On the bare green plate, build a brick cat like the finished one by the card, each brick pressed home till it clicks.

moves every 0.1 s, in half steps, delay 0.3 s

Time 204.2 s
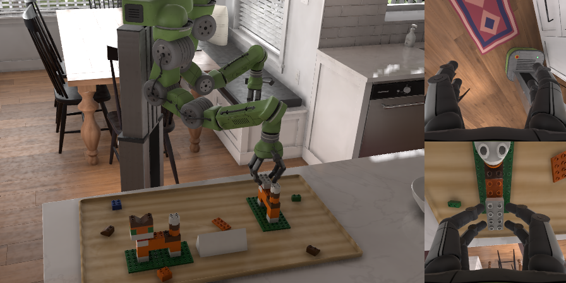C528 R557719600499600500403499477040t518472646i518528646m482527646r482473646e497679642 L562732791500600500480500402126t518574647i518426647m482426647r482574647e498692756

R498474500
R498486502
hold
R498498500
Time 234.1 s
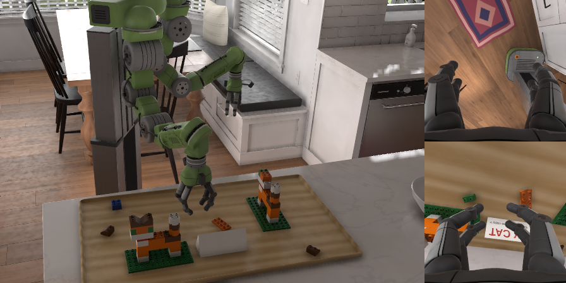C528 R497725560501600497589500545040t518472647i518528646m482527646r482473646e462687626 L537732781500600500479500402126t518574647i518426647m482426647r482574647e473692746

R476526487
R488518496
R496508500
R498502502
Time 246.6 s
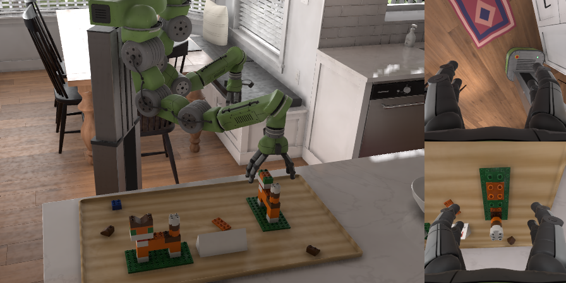C528 R560710590500600500597500523122t519432647i518570647m482570647r482430647e495674624 L537732781500600500479500402126t518574647i518426647m482426647r482574647e473692746

R470484487500490500500t500505500i500489500m500489500r500510500
R468484485500490500500t500506500i500489500m500489500r500510500
R466484485500490502500t500507499i500489495m500489496r500510498
R466486485500490502500t500507499i500489491m500489492r500510494
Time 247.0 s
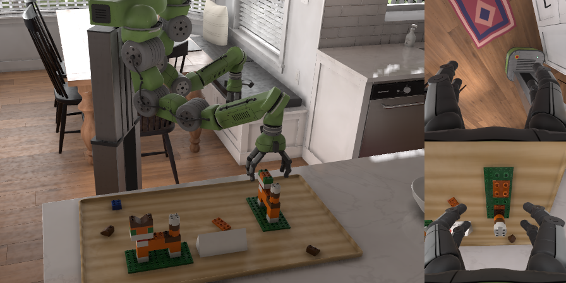C528 R557707589500600500597500526097t519442647i518556647m482556647r482443647e493672624 L537732781500600500479500402126t518574647i518426647m482426647r482574647e473692746

R466490485500490500500t500508500i500488486m500488487r500512490
R466494485500488500500t500508496i500488488m500489487r500513485
R465498483500488500500t500509493i500491492m500491491r500512489
R465506483500490500500t500509490i500497497m500497496r500503494
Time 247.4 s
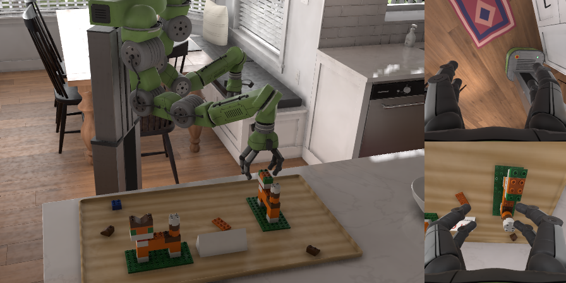C528 R550704585500600500594500533074t519451646i518541643m482541644r482456645e489669623 L537732781500600500479500402126t518574647i518426647m482426647r482574647e473692746

R466512485500490500500t500511488i500498499m500497499r500503498
R466520485500490502500t500510492m500499500
R464530485500490502500t500509500i500490497m500490497r500511497
R466538485500490500500t500494505i500499500m500499500r500501500
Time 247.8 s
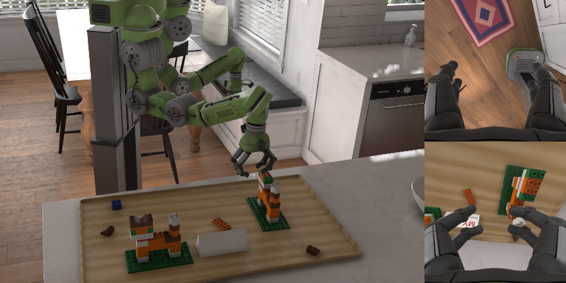C528 R543704582500600500591500541051t519462640i518529631m482530631r482470631e484669623 L537732781500600500479500402126t518574647i518426647m482426647r482574647e473692746

R466546485500488500500t500497499
R466550485500488500500t500500495r500496501
R466552485500490500500
R466556485500490500500t500503498
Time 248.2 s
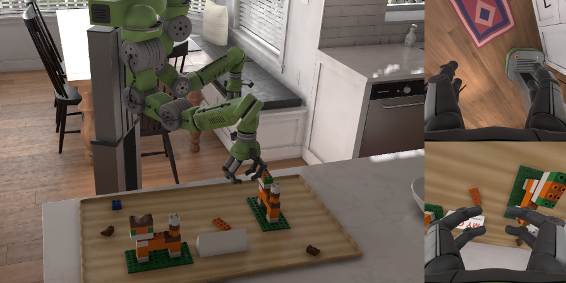C528 R536710578500600500588500548037t519471636i518524629m482524629r482476629e479674624 L537732781500600500479500402126t518574647i518426647m482426647r482574647e473692746

R465556483498490500500t500502499
R466556485498490500500
R468554487500490500500
R472550489500492500500
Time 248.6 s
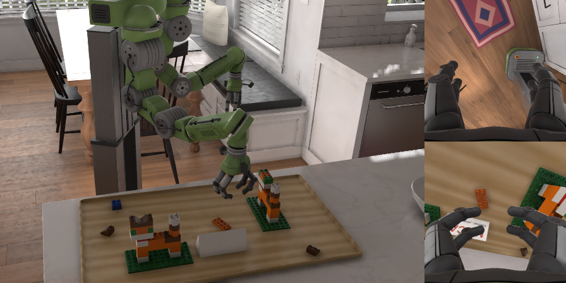C528 R529722575500600501584500555041t519471631i518527631m482527631r482472630e475682625 L537732781500600500479500402126t518574647i518426647m482426647r482574647e473692746

R478544491500494500500
R484538495500494500500
R490530496
R496518498
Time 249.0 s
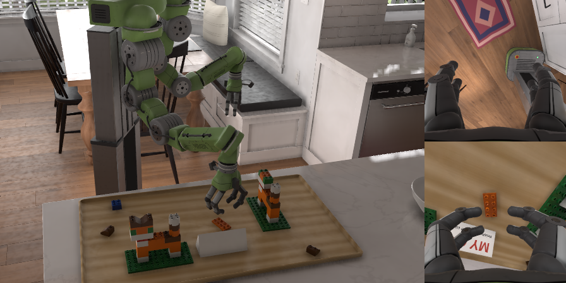C528 R522734572500600500580500561040t519472630i518527631m482527631r482472631e470689626 L537732781500600500479500402126t518574647i518426647m482426647r482574647e473692746

R498508500
Re492456508
R498500502
Re494454508
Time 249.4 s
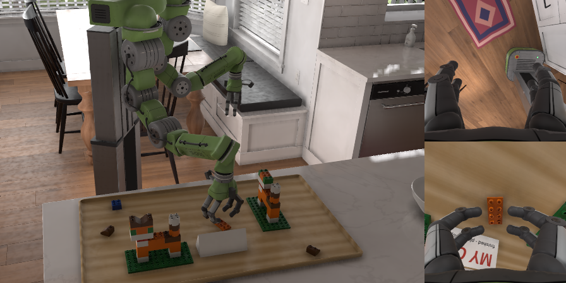C528 R520741571500600501578500563040t519472630i518527631m482527631r482472631e469692626 L537732781500600500479500402126t518574647i518426647m482426647r482574647e473692746

Re494454508
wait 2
R498510500498502500500
R498522498498504498500
R498528500
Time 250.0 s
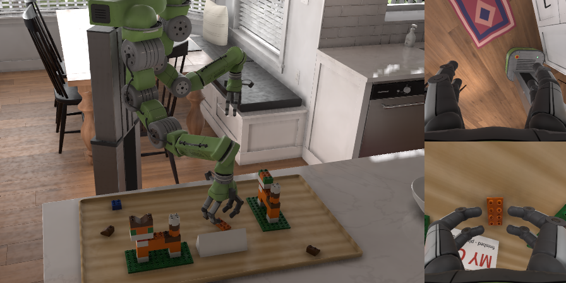C528 R520741571500600500578500563040t519472630i518527631m482527631r482472631e469692626 L537732781500600500479500402126t518574647i518426647m482426647r482574647e473692746

R498526500
R498522500500500500500
R498516500
R500510500
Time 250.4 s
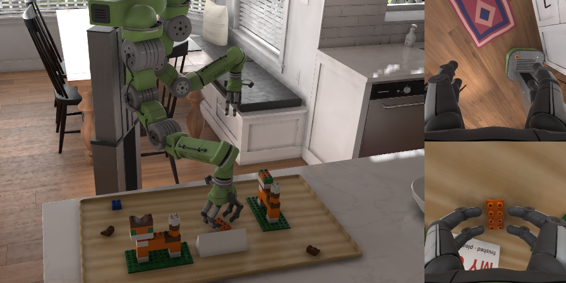C528 R520746570500600500579500561040t519472630i518527631m482527631r482472631e469694627 L537732781500600500479500402126t518574647i518426647m482426647r482574647e473692746

R498506502
hold
hold
Rt500503500i500498500m500498500r500503500
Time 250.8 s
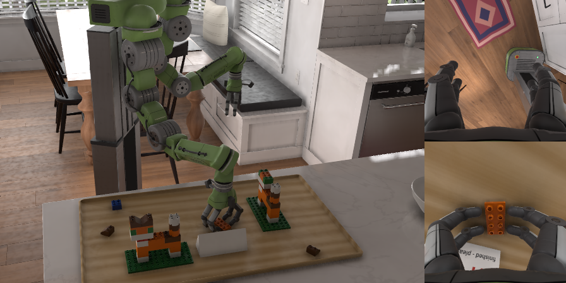C528 R520749570500600500579500561039t519472630i518527630m482527630r482472630e468695627 L537732781500600500479500402126t518574647i518426647m482426647r482574647e473692746

Rt500508500i500492500m500492500r500508500
Rt500512500i500489500m500488500r500512500
Ri500489500m500488500r500512500
Rt500496500i500500501m500499500r500503500
Rt500497498i500497498m500497498r500502498
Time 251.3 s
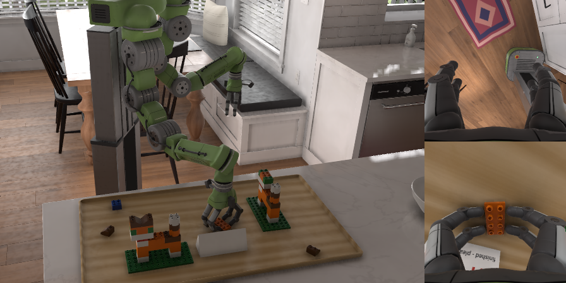C528 R520749570500600499579500561031t519477630i518524630m482524630r482476630e468695627 L537732781500600500479500402126t518574647i518426647m482426647r482574647e473692746

Rt500500497i500494496m500494496r500505496
Rt500503498i500492496m500492496r500508496
hold
Ri500494498
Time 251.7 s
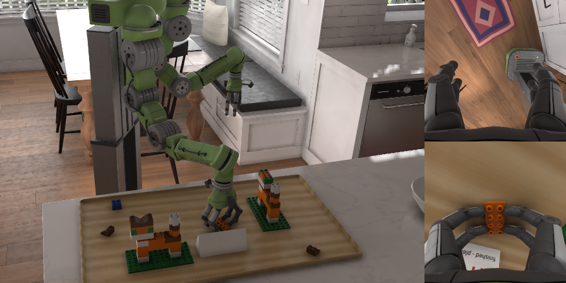C528 R520749570500600499579500561029t519476630i518521630m482521630r482478630e468695627 L537732781500600500479500402126t518574647i518426647m482426647r482574647e473692746

hold
R498498500
R498494500
R498488500
R498482502
R500462504m500494498
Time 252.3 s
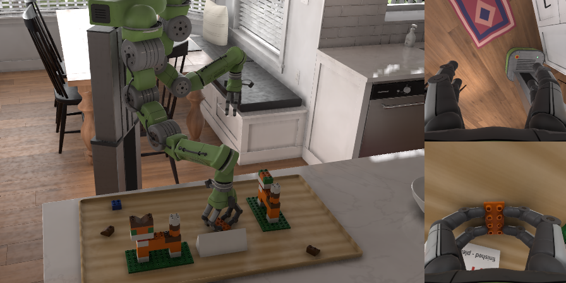C528 R520748570500600500579500561026t519478629i518520629m482520629r482478630e468695627 L537732781500600500479500402126t518574647i518426647m482426647r482574647e473692746

R506442508500502500500
R521426519500508500500
R537416533500514500500
R558412548500518500500
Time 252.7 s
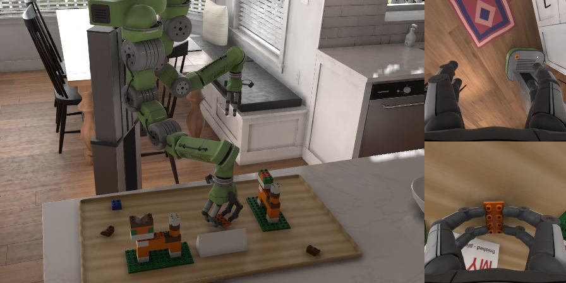C528 R521743571500600500579500561026t519477629i518520629m482520629r482478630e469694627 L537732781500600500479500402126t518574647i518426647m482426647r482574647e473692746

R572410560502524500500
R580418565502528500500
R582428569502528500500
R582444567500526500500
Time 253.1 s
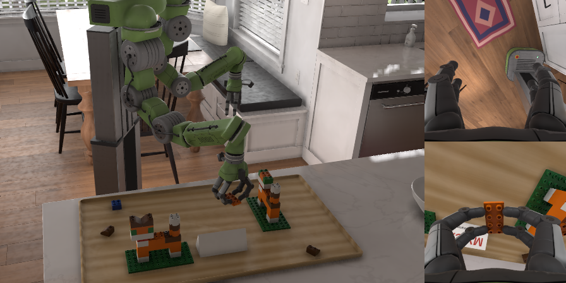C528 R530725579500600499586500552026t519477629i518520629m482520630r482478630e473687627 L537732781500600500479500402126t518574647i518426647m482426647r482574647e473692746

R576464564500526500500
R560486552502522500500
R545502539502516498500
R527512523
